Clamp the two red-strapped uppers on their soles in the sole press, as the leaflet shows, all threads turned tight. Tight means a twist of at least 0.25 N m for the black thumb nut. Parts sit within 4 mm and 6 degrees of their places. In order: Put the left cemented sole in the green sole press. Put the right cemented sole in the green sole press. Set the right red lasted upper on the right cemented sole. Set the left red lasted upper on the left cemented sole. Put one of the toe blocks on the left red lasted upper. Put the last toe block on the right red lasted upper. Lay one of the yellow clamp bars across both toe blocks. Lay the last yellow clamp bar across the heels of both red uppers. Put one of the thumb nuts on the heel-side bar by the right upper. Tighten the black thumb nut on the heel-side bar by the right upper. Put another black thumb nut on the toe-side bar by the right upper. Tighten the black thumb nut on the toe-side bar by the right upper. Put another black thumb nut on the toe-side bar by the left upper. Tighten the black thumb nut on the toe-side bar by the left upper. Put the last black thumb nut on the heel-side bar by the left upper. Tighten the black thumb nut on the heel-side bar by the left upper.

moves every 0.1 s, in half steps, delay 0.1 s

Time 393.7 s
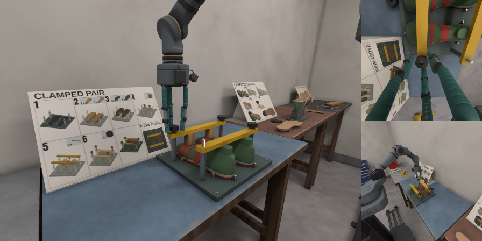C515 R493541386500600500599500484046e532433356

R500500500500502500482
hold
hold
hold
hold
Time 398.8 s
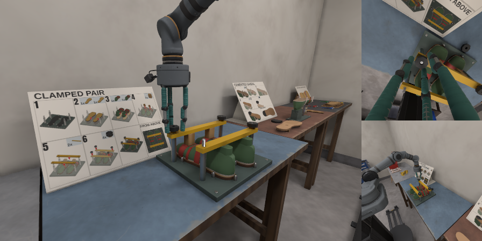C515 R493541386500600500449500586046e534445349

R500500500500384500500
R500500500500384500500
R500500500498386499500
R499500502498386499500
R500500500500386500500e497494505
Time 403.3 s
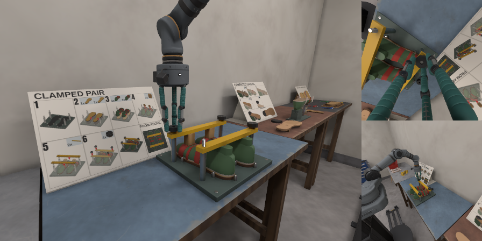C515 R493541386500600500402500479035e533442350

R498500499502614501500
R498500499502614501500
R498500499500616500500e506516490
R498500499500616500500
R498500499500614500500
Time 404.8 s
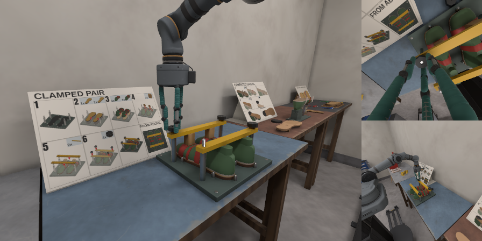C515 R493541385500600500564500577035e535451347

hold
hold
R500500500500492500500
R500500500500452500500
R500500500500410500500
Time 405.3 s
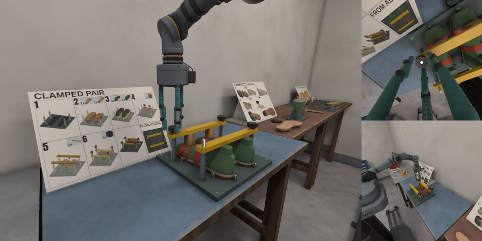C515 R493541385500600500558500581046e535450347

R499500502500390500500
R499500502500388500500
R500498500500388500500e499490502
R501500498500386500500
R500500500500386500500
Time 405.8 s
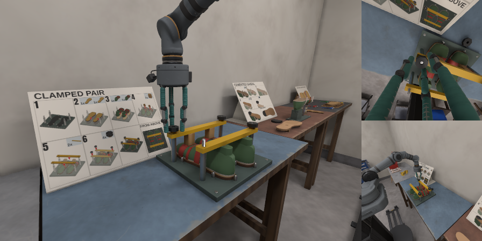C515 R493541386500600500460500592046e534446348

R500500500500388500500
R499498502500388500500
R500500500500388500500
R500500500500388500500e501490503
R500500500500388500500
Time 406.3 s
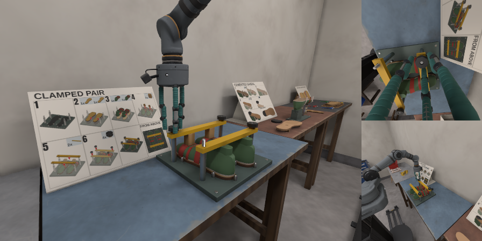C515 R493541386500600500400500509046e533442350

R500500500498386499500
R500498500498386499500
R502500501500388500500
R500500500500388500500e498494503
R500498500500388500500
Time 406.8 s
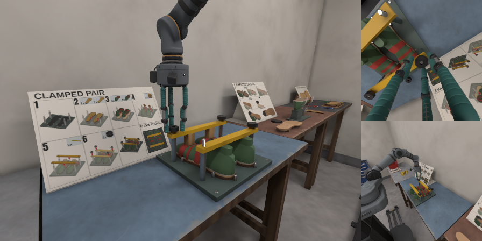C515 R493541386500600500444500417046e533439352

R500500500500388500500
R500500500498388499500
R500500500498386499500
R500500500500386500500
R500500500500396500500e500496504
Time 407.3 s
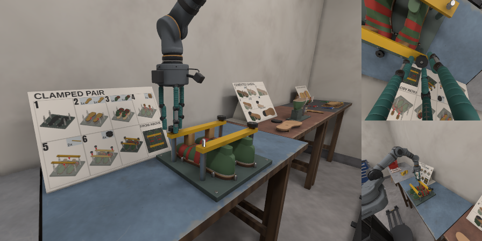C515 R493541386500600500547500412046e532435354

R500500500500436500500
R500498500500478500500
hold
hold
R500502500500500500482
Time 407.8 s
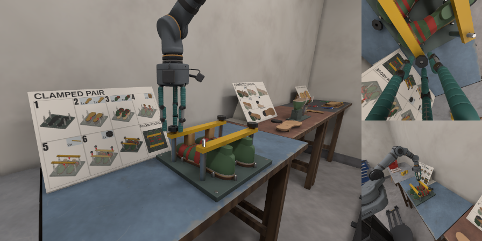C515 R493540386500600500577500436046e532435354

hold
R500500500
hold
hold
hold
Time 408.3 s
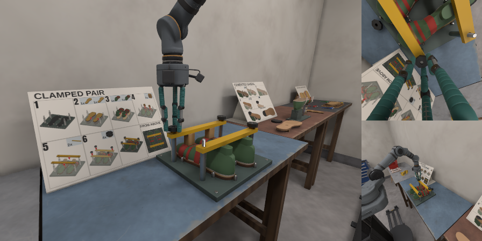C515 R493541386500600500577500436035e532435354

hold
hold
R500498500500508500500
R500500500500546500500
R500500500500586500500
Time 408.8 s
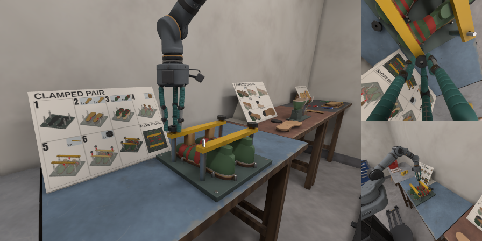C515 R493541386500600500567500426035e532436354

R500500500500602500500
R501500498500606500500
R501500498500608500500
R501500498500608500500e502516489
R501500498500608500500
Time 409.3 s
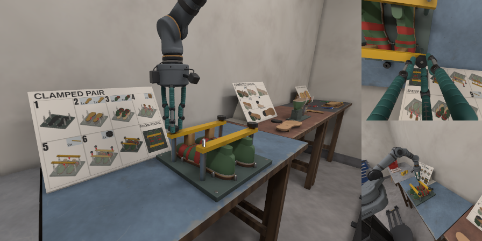C515 R493541386500600500474500404035e533438352

R501500498500608500500
R501500498500606500500
R501500498500606500500
R498500499500608500500
R498500499500608500500e504516490
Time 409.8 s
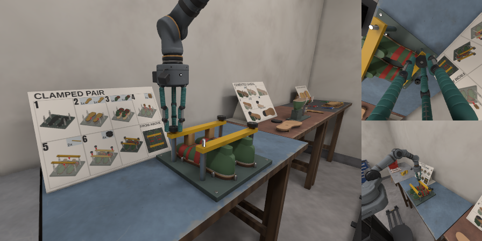C515 R493541386500600500404500472035e533441351

R498500499500606500500
R498500499500606500500
R498500499500608500500
R498500499500608500500
R498500499502608501500e504516490
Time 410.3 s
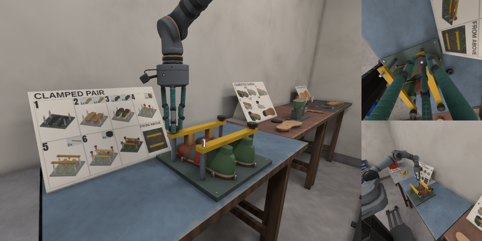C515 R493541386500600500426500567035e534444349

R498500499502608501500
R500500500500606500500
R499500502500604500500
R499500502500598500500
R499500502500586500500
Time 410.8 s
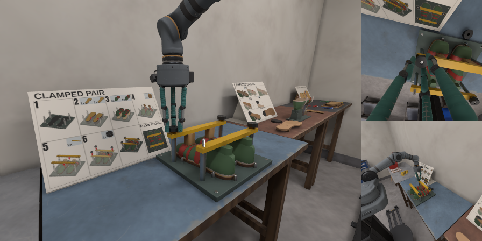C515 R493541385500600499514501599035e534448348

R500500500500572500500e503514495
R500500500500558500500
R500500500500536500500
hold
R500500500500508500500
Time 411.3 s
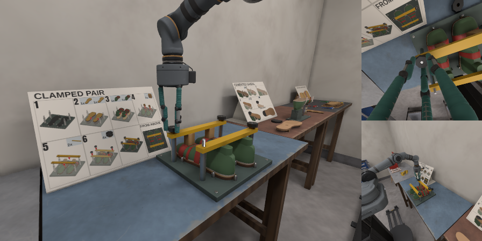C515 R493541385500600500552500585035e535450347

hold
hold
R502500501500504500513
hold
hold
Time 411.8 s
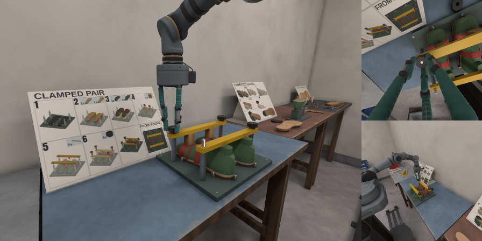C515 R493541385500600500554500584039e535450347

hold
hold
R498500499
hold
hold
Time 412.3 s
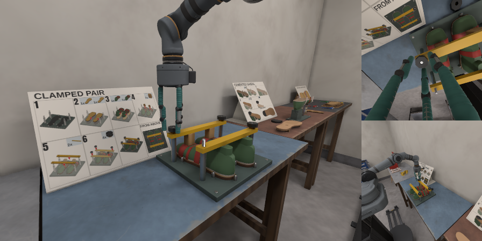C515 R493541386500600500554500584048e535450347

hold
R500484500500500500514
R500466500500498500500
R502450504500486500500
R504446512500466500500
R507462523501436498500
